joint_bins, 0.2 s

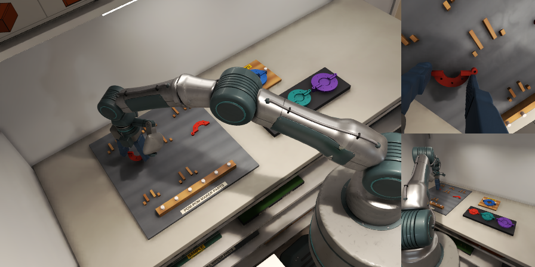R joints -34 62 51 1 75 -89, 614 398 49, -12 -7 -99, -83 -54 14, 66. Torso joints 145. Base. Camera -142 602 1074, 54 -30 -78, -60 -79 -11

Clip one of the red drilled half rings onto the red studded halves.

134 103 168 124 112 112 172 128 128 128 128
